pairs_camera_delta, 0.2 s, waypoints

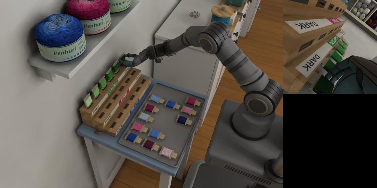R -81 -160 1215, -89 -18 41, -42 67 -61, 30, tips 13 17 104, 17 60 105, 3 60 105. Base. Camera 922, 0 -68 -74

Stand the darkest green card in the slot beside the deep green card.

position x=+2 y=+3 z=+3 grip=+5 thumb thumb_x=+0 thumb_y=-3 thumb_z=+1 index index_x=+0 index_y=+3 index_z=+0 middle middle_x=+0 middle_y=+3 middle_z=+0 | base forward=+0 left=-1 turn_left=+0.0
